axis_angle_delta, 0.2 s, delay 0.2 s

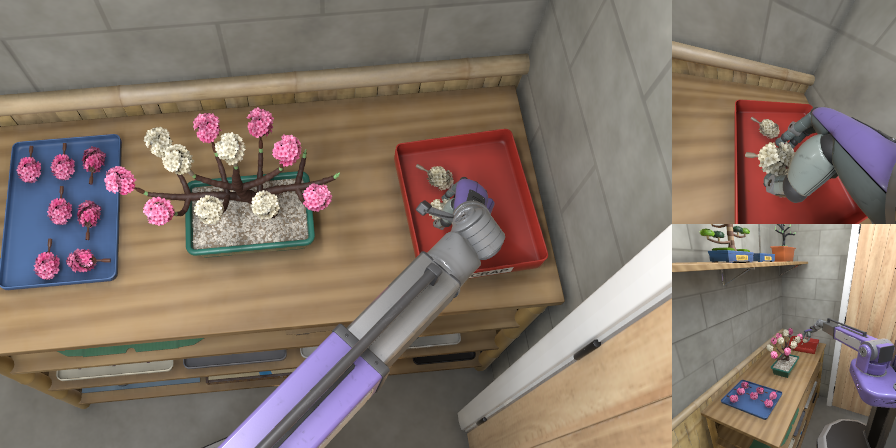R 431 -614 852, 21 19 -96, 65 -76 -1, 40, tips 16 14 122, 24 69 123, 7 69 123, -8 29 64, -17 31 57. Base. Camera 9 -212 2053, 36 -15 -92, -39 -92 0

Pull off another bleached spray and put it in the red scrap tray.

position: -2.9 -1.2 -7.1; rotation: 0.38 -0.64 -0.67 6.8; gripper: 2.4; thumb: 0.1 1.8 -0.4; index: -0.1 -1.2 -0.2; middle: 0.0 -0.9 -0.3; ring: 0.0 -0.1 -0.1; little: 0.1 0.0 0.1
base: 0.0 0.0 0.0
